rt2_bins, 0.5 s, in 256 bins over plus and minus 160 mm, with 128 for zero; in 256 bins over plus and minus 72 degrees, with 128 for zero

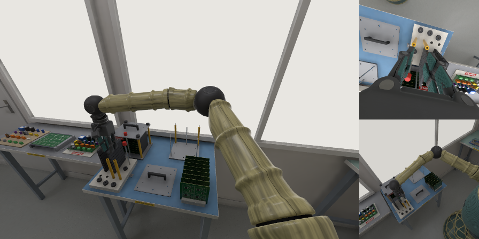R 752 185 1101, 0 0 -100, 48 88 0, 32. Base. Camera 138 -24 1555, 85 -23 -48, -26 -97 0

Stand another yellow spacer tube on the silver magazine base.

0 123 147 116 128 128 132 181 128 128 128
